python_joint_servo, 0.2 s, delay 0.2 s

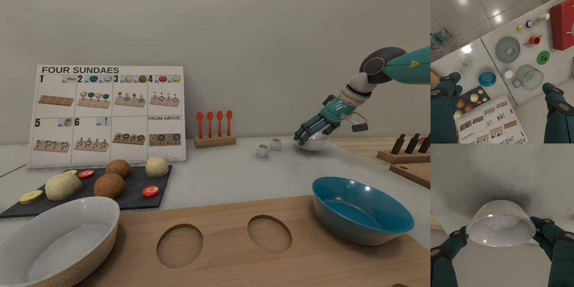R joints 58 61 -44 70 -106 61 92, 641 -388 49, 49 12 -86, -25 97 -1, 93, tips 0 -59 146, 12 49 146, -12 53 146. L joints 109 124 -68 117 -73 107 78, 267 496 349, 21 16 -97, 48 85 24, 126, tips 0 75 145, 12 -74 147, -12 -74 147. Torso joints 486. Base. Head -7 22. Camera 200 -11 221, 92 -11 -37, -12 -99 0
right.servo_j([1.011, 1.064, -0.761, 1.222, -1.856, 1.058, 1.604])
right.gripper.move(0.093)
right.move_thumb(0.000, -0.059, 0.146)
right.move_index(0.012, 0.049, 0.146)
right.move_middle(-0.012, 0.053, 0.146)
left.servo_j([1.897, 2.168, -1.195, 2.037, -1.267, 1.869, 1.364])
left.gripper.move(0.126)
left.move_thumb(0.000, 0.075, 0.145)
left.move_index(0.012, -0.074, 0.147)
left.move_middle(-0.012, -0.074, 0.147)
torso.move(0.486)
base.move(0.000, 0.000, 0.000)
head.move(-0.120, 0.384)

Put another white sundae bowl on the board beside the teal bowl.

right.servo_j([1.055, 1.097, -0.746, 1.249, -1.833, 1.120, 1.615])
right.gripper.move(0.076)
right.move_thumb(0.000, -0.048, 0.146)
right.move_index(0.012, 0.042, 0.147)
right.move_middle(-0.012, 0.043, 0.147)
head.move(-0.122, 0.384)
